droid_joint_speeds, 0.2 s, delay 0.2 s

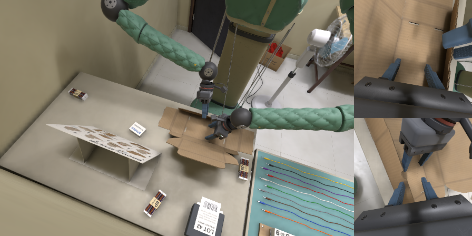R joints 62 40 -109 124 10 -63 11, 562 -23 875, 54 30 -79, 82 4 58, 44. L joints 50 41 -87 108 60 -49 -15, 611 32 818, 7 -47 -88, -99 -15 0, 63. Torso joints 866. Base. Camera 1101 50 1641, -50 -20 -84, -45 89 5

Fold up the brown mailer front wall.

[0.00, 0.01, 0.00, 0.00, 0.00, 0.01, 0.00, 0.60, 0.00, 0.00, 0.00, 0.00, 0.00, 0.00, 0.00, 0.42, -0.001, 0.000, 0.000, 0.00]
